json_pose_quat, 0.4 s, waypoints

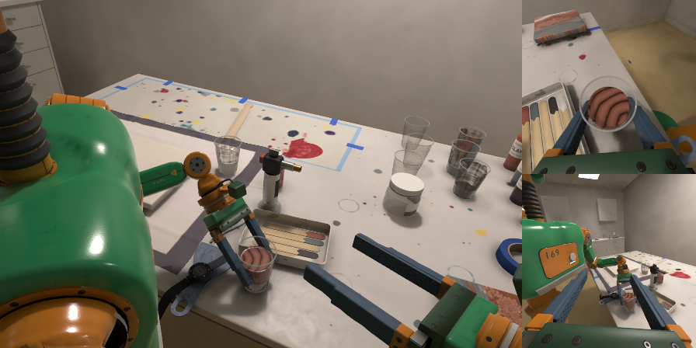R 326 -71 1064, -39 92 -7, 91 38 -17, 80. L 321 146 812, 34 -64 -69, -87 -49 2, 63. Camera 137 -286 1355, 31 76 -57, 94 -35 5
{"right": {"position": [0.326, -0.071, 1.064], "rotation": [0.600, -0.453, -0.574, -0.325], "gripper": 0.080}, "left": {"position": [0.321, 0.146, 0.812], "rotation": [0.210, 0.794, -0.461, 0.336], "gripper": 0.063}}

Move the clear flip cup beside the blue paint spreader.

{"right": {"rotation": [0.600, -0.452, -0.574, -0.326]}, "left": {"position": [0.321, 0.146, 0.810], "rotation": [0.208, 0.796, -0.460, 0.334], "gripper": 0.061}}
